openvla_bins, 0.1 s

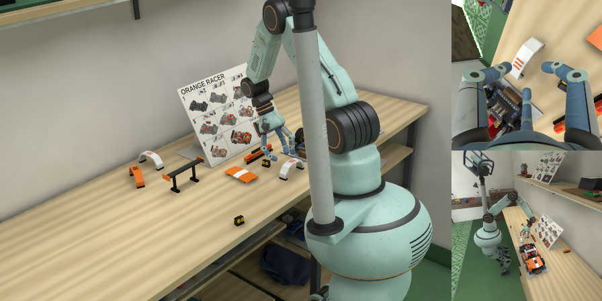R 199 8 1859, 40 91 10, -62 19 76, 57, tips 0 -37 147, 32 18 146, -32 19 146. Base. Camera 928, -5 -89 -45

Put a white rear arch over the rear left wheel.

130 126 125 137 123 136 101 128 126 129 130 129 129 125 129 129 128 128 128
